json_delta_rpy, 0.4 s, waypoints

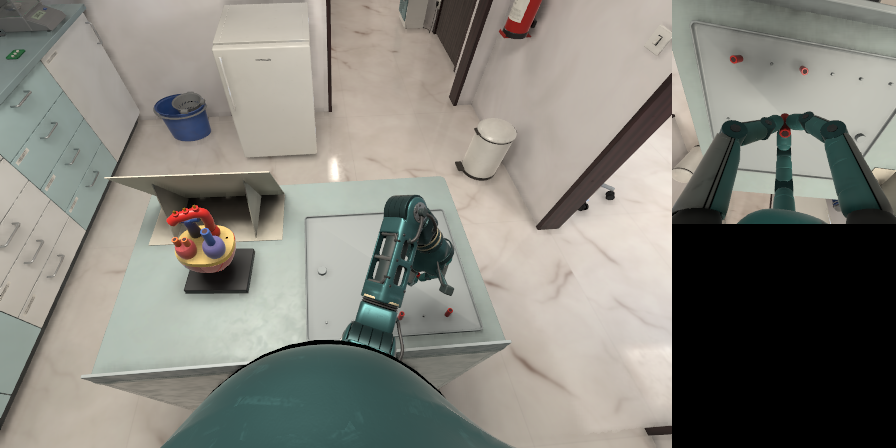R 436 -237 1010, 1 -1 -100, 37 93 0, 7, tips 0 -10 151, 10 6 151, -11 6 152. Base. Head -5 54. Camera 102 -7 1721, 58 -5 -81, -9 -100 0

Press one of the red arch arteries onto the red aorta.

{"arm": {"position": {"x": 77.4, "y": 72.4, "z": 58.3}, "rotation": {"roll": 0.1, "pitch": -0.7, "yaw": 11.1}, "grip": 0.14, "thumb": {"thumb_x": 0.0, "thumb_y": 22.1, "thumb_z": -14.0}, "index": {"index_x": -30.0, "index_y": -16.0, "index_z": -24.0}, "middle": {"middle_x": 30.4, "middle_y": -17.5, "middle_z": -24.8}}, "base": {"forward": -0.1, "left": 0.0, "turn_left": 0.0}, "head": {"pan": 0.1, "tilt": 0.0}}
